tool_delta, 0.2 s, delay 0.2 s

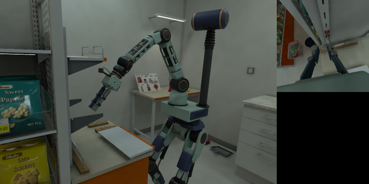R -217 258 862, -52 77 -36, -58 0 82, 31. Base. Camera 585, 1 20 98, 100 -3 0

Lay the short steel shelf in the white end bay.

R500500500500500500500 B471559500
